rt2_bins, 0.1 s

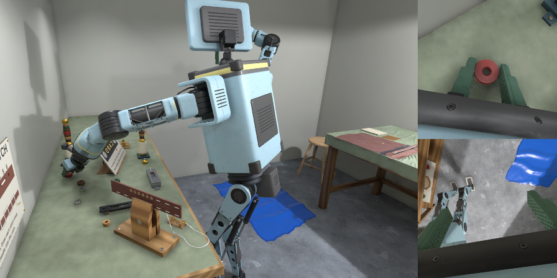R 326 -426 542, 0 0 -100, 0 -100 0, 110. L 669 461 27, 70 6 -71, 8 -100 -1, 34. Base. Camera -532 1085 625, 50 -80 -33, -84 -54 2

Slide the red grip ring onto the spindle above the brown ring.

0 128 128 128 128 128 128 0 128 128 134 128 128 128 205 128 128 128
